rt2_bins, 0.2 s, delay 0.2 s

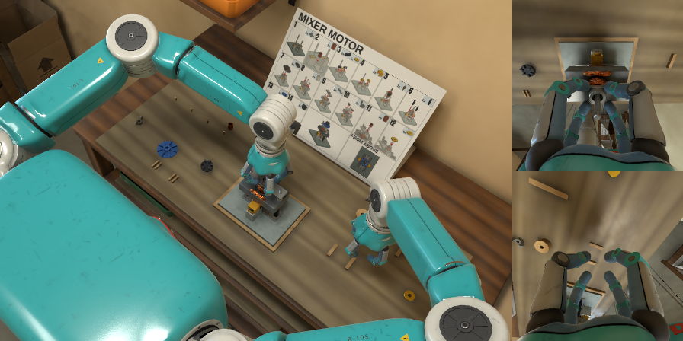R 436 -308 122, 0 0 -100, -92 39 0, 32, tips 0 -22 124, 22 0 123, 0 23 123, -23 0 123. L 414 -54 148, 0 -1 -100, 71 -70 1, 31, tips 0 22 122, 24 0 122, 0 -23 122, -23 0 122. Base. Camera -55 -352 1034, 45 31 -84, 64 -77 6

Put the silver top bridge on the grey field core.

0 128 128 128 128 128 128 190 128 128 128 128 128 128 128 128 128 128 128 128 128 128 128 128 128 128 145 128 128 128 128 128 128 128 129 128 129 128 128 128 128 128
